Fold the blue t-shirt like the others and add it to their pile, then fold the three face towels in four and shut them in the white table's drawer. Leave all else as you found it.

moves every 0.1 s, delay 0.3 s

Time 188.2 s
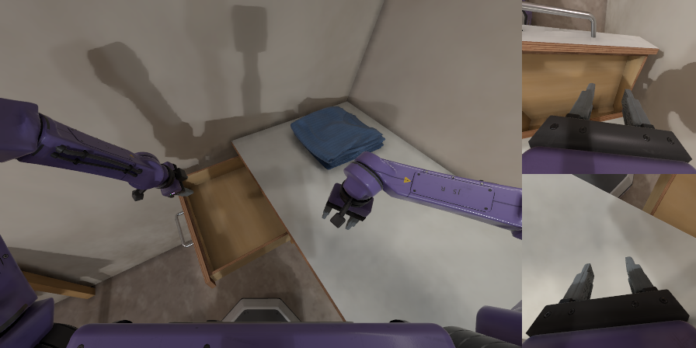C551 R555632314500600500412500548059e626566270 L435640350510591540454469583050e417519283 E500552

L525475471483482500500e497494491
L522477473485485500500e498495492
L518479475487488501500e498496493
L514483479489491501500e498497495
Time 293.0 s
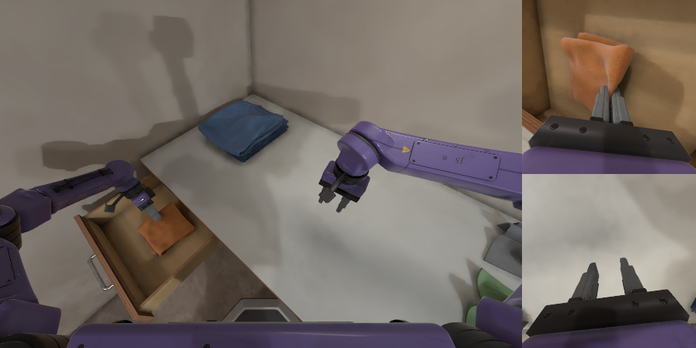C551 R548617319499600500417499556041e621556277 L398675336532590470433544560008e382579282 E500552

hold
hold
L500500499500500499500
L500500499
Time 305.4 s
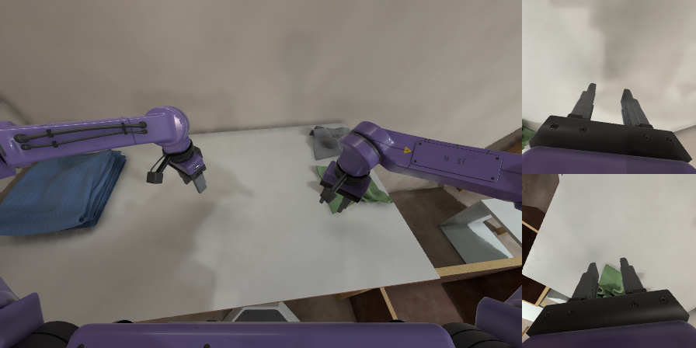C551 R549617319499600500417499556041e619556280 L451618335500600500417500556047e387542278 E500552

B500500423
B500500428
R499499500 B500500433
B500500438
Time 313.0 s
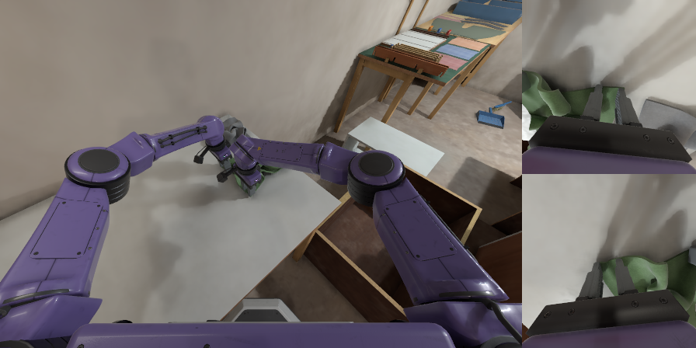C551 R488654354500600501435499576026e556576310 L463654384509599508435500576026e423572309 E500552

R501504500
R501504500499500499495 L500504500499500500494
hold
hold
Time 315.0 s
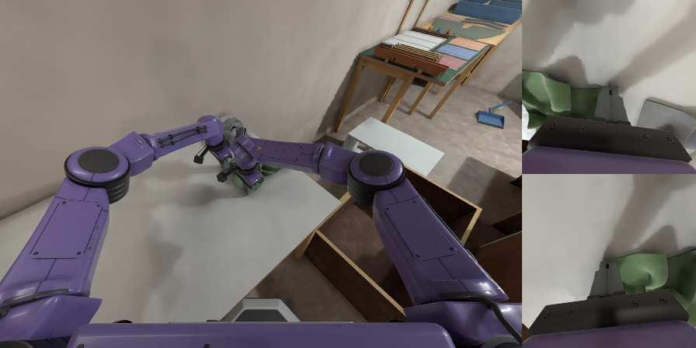C551 R488654354500600500435499576004e556576310 L463654384509599508435500576004e423572309 E500552

L500505500
hold
hold
L500504500
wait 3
R501497500 L500498500
R502489500 L500490500499500501500
R502477499 L500478500
R503466497499499500500 L500466499499500502500
R504459495499498499500 L499459497499499502500
R505457493499496499500 L498457496498497502500
R506458492500495499500 L496458496498495502500
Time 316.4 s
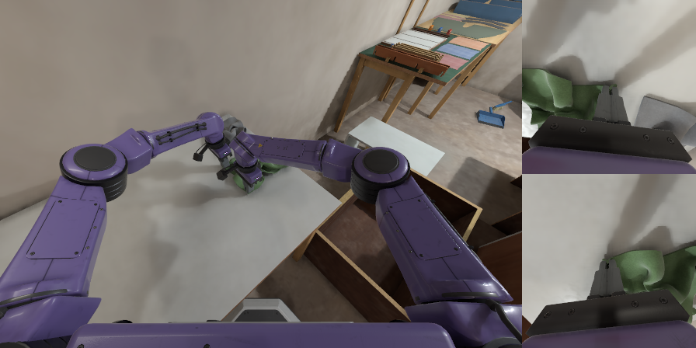C552 R488650353500600500435500576004e557574309 L463650383509599507435500576004e423570308 E500552

R508459491500494500500 L495459495498494501500e493479496
R509459490500494500500 L494459494498494501500e492480495
R509459489499494500500 L493458492498494502500e492480494
R508460489499494500500 L492460491498494502500
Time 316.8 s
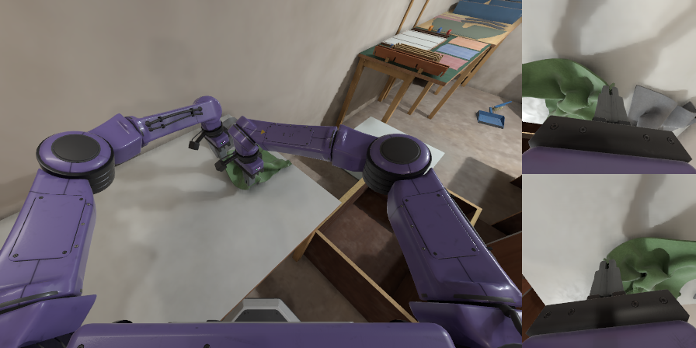C551 R490636351500600500432500574004e560565310 L462636382506600506432500574004e421562307 E500552

R508462490499494500500 L491461490498493502500
R507463490499492500500 L489463489498492501500
R506464491500490500500 L488464486498490501500
R504464490500488499500 L487465483498489501500
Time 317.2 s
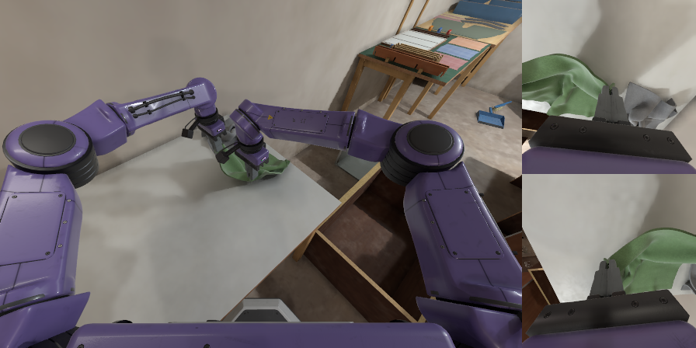C551 R493622348500600500428500569004e566557309 L460622380504600505428500569004e418555305 E500552

R503465490500488499500 L486465479498488501500
R502466489500488499500 L485466476498488501500e481479483
R501467490500488500500 L483467474498488501500
R500469489499488500500 L483469473498488501500
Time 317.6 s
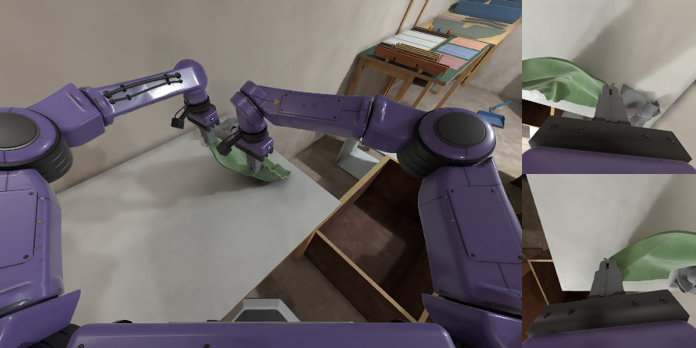C551 R495610345500600500420500560004e569550306 L456610375502600503421500561004e414547301 E500552

R499470489499488500500 L483470472498488501500
R498472490500488500500 L483472472498487501500
R497473491500487500500 L484473472498487501500
R496475490500487500500 L484475471498487501500
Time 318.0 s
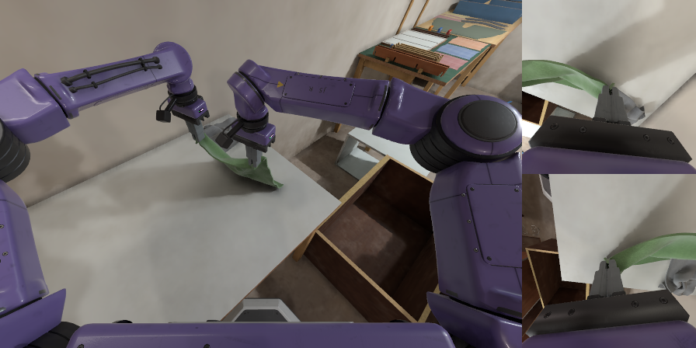C551 R495599341500600500413500549004e570544304 L450599367501600502413500550004e408540295 E500552

R495476490500487500500 L484476470498488500500e481487475
R494477489500487500500 L484477469499488500500e480489474
R493477489500487500500 L484477468499487500500e480490472
R492478488500488500500 L483478467499487500500e481490471
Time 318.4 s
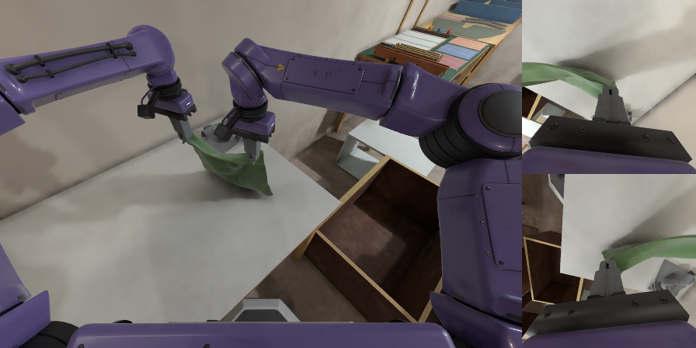C551 R494590338500600500407500536004e570539302 L445590357500600501407500537004e402533287 E500552

R492479488500488499500 L484479467499487500500e481491470
R491480487500488500500 L484480466499487500500e481493469
R489481487500487500500 L484481465500487500500
R488482487499487500500 L483482463499487500500
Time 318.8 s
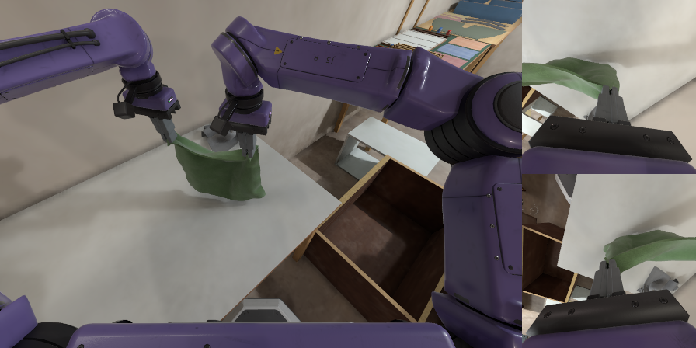C551 R492583335500600500403500523004e568535300 L440583347500600500403500523004e395530278 E500552

R487483487500487500500 L484483463499488500500
R488486488500489500500 L486486467499489500500e483505474
R491490491500492500500 L489490474499492501500e484510482
R495494495500495500500 L493495485
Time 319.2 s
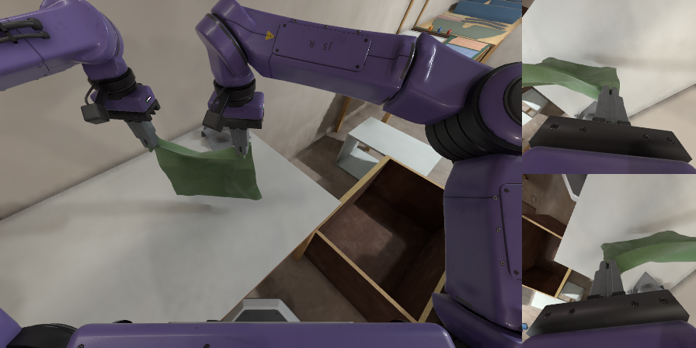C551 R488577330500600500400501509004e565532298 L434577335501600501400501509004e388528267 E500552

L497498493499497501500
hold
L501500500500499500500
hold
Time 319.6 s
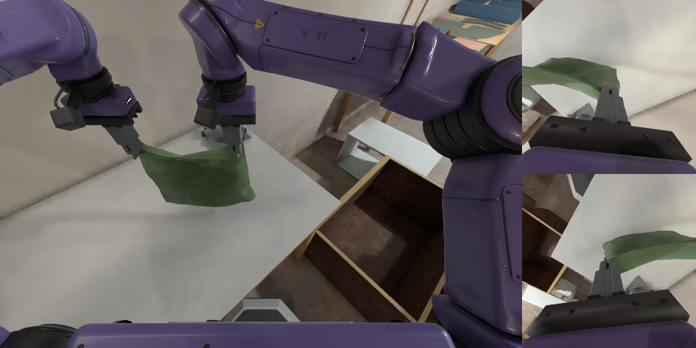C551 R486573328501600500400501500004e563530297 L431573327500600500400500501004e383530260 E500552

hold
hold
hold
R500500500
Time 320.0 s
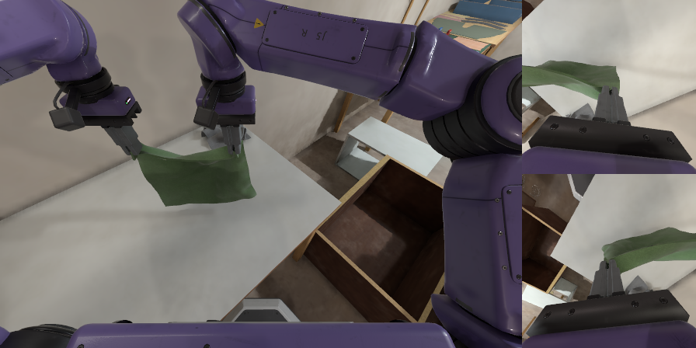C551 R485573328501600500400501499004e562530297 L431573327500600500400500500004e383530259 E500552

hold
hold
hold
hold
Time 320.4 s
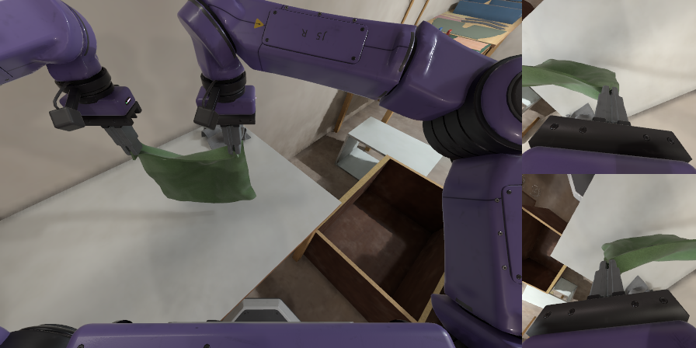C551 R485573328501600500400501499004e562530297 L431574327500600500400500500004e383530259 E500552

hold
hold
hold
hold
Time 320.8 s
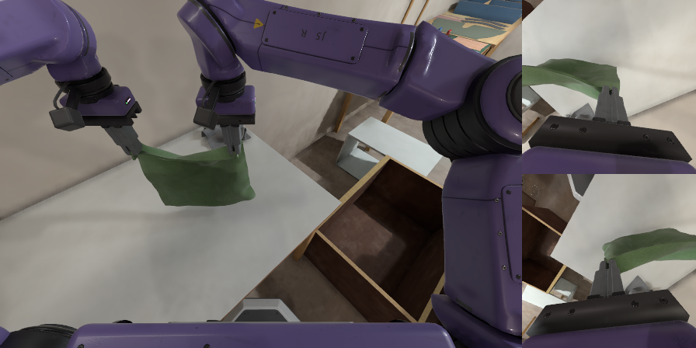C551 R485573328501600500400501499004e562530297 L431574327500600500400500500004e383530259 E500552

hold
hold
hold
hold
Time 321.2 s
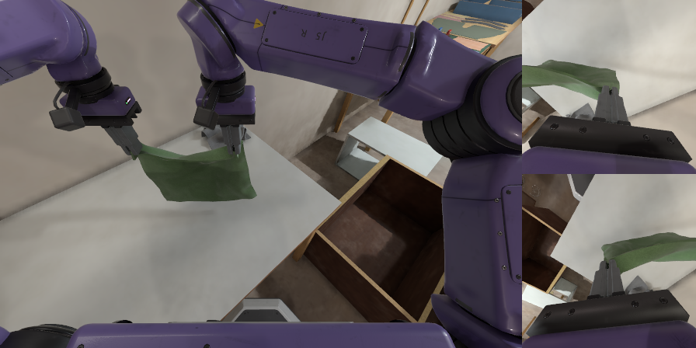C551 R485573328501600500400501499004e562530297 L431574327500600500400500500004e383530259 E500552

hold
hold
hold
hold
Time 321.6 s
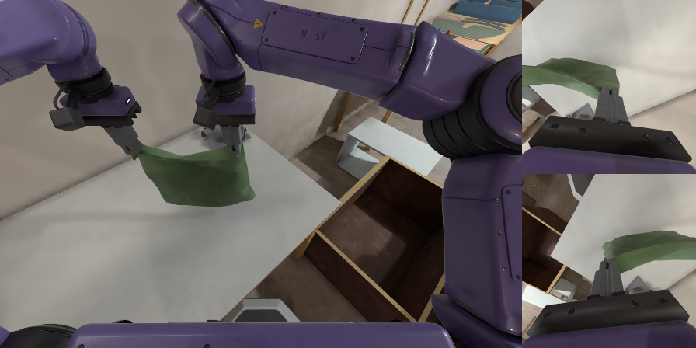C551 R485573328501600500400501499004e562530297 L431574327500600500400500500004e383530259 E500552

hold
hold
hold
hold
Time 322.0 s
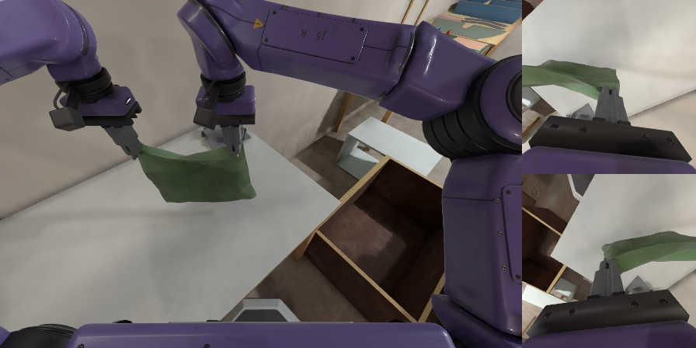C551 R485573328501600500400501499004e562530297 L431574327500600500400500500004e383530259 E500552

hold
hold
hold
hold
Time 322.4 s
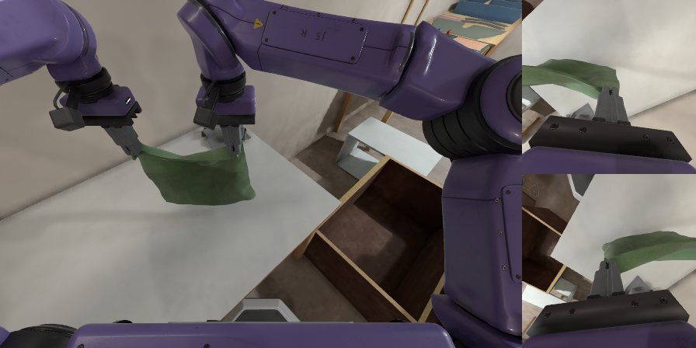C551 R485573328501600500400501499004e562530297 L431574327500600500400500500004e383530259 E500552

hold
hold
hold
hold
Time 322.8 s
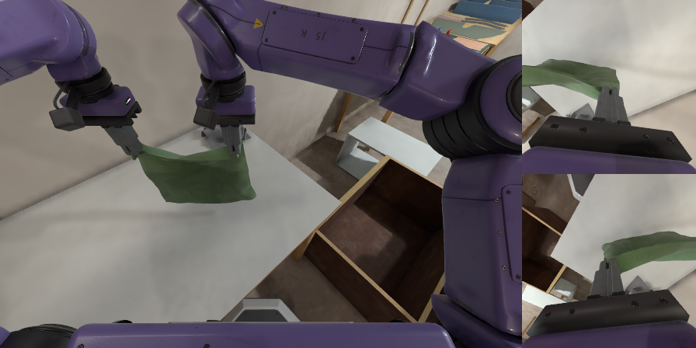C551 R485573328501600500400501499004e562530297 L431574327500600500400500500004e383530259 E500552

hold
hold
hold
hold
hold
